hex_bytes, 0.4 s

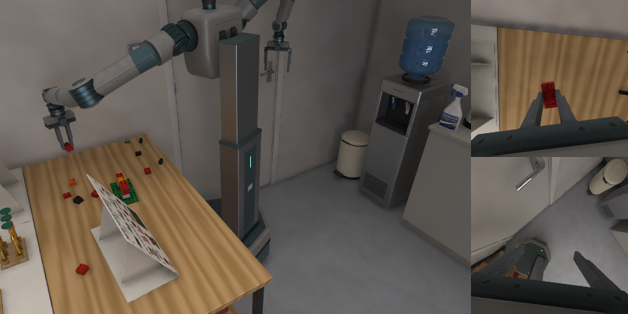R 253 705 2149, 0 100 -1, 97 0 -26, 128. L -824 872 1503, 0 100 -1, 69 0 72, 30. Base. Camera 1030, 0 53 85, 100 0 0

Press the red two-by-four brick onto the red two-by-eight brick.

7D082D7F28088058000007CB7EE7F77FB80E800FFF3A1A00800
